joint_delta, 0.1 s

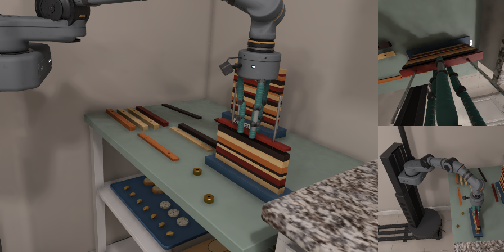R joints -12 37 65 47 -23 80 -99, 670 -177 151, -1 0 -100, 78 -62 0, 32. Torso joints 839. Base. Camera 312 -924 442, 24 91 -34, 97 -23 5

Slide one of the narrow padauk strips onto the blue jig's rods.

R495507510502507482505492 B500500500
